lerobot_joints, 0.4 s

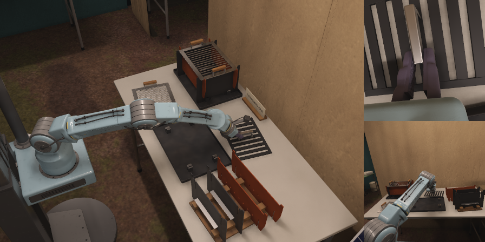R joints 28 68 30 62 -64 21 -152, 829 -192 36, 66 -10 -75, -15 -99 0, 12. Torso joints 475. Base. Camera 161 -1140 1300, 27 65 -72, 91 -40 -2
{"j1.pos": 28.4, "j2.pos": 68.1, "j3.pos": 30.0, "j4.pos": 62.1, "j5.pos": -64.1, "j6.pos": 21.1, "j7.pos": -152.2, "grip.pos": 16, "t1.pos": 474.6, "forward.pos": 0.0, "left.pos": 0.0, "turn_left.pos": 0.0}

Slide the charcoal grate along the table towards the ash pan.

{"j1.pos": 27.8, "j2.pos": 65.3, "j3.pos": 31.1, "j4.pos": 69.7, "j5.pos": -65.0, "j6.pos": 16.7, "j7.pos": -152.0, "grip.pos": 0, "t1.pos": 474.8, "forward.pos": 0.1, "left.pos": 0.0, "turn_left.pos": 0.0}
